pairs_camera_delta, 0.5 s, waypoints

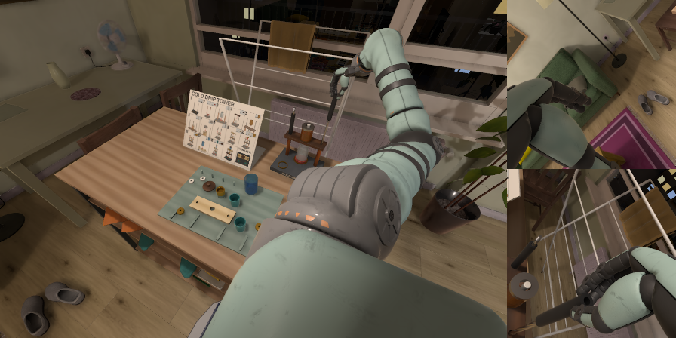R 284 -254 708, 0 67 74, -30 -71 64, 9, tips 13 28 104, 20 50 105, 6 49 105. L -562 226 16, -1 69 72, 89 33 -31, 81, tips 13 10 103, 18 -89 104, 3 -90 105. Base. Head -63 46. Camera 698, 0 -69 -72

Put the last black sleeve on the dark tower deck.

R: position x=+1 y=+43 z=+43 rotation rx=-0.1 ry=-0.3 rz=+0.4 grip=-9 thumb thumb_x=+0 thumb_y=+10 thumb_z=-3 index index_x=-1 index_y=-5 index_z=-2 middle middle_x=-1 middle_y=-5 middle_z=-2 | L: position x=+0 y=+0 z=+0 | base forward=+0 left=+0 turn_left=+0.0 | head pan=+0.1 tilt=+0.0
